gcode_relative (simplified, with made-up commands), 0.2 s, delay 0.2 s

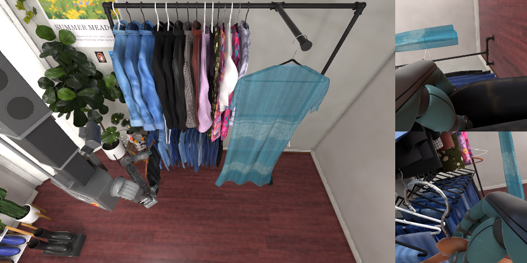R 464 -92 938, 79 20 -59, 28 -96 6, 14, tips 14 32 124, 23 61 125, 7 60 125, -10 43 56. L 334 -159 552, 89 4 -45, -11 98 -14, 1, tips 15 -34 126, 22 -51 126, 5 -49 125, -12 -47 121. Base. Camera -258 -811 2285, 61 21 -77, 31 -95 -1

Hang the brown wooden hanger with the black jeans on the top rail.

T1 G91 G1 X0.0 Y0.0 Z0.0 A0.0 B0.0 C0.0 S0.0
T2 G91 G1 X0.0 Y0.0 Z0.0 A0.0 B0.0 C0.0 S0.0
